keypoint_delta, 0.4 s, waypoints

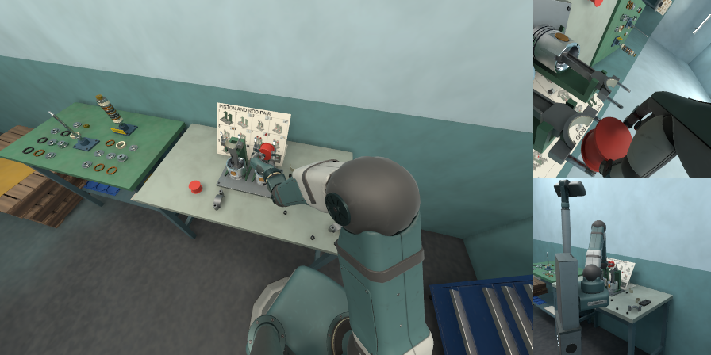R -7 537 504, 24 15 96, -96 -7 26, 29, tips 15 16 124, 15 75 125, 6 45 62. Base. Head 40 55. Camera 842, 0 82 57, 100 0 0

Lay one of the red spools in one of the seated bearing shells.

R491523549489460505519467497t500513498i501487498m500500500
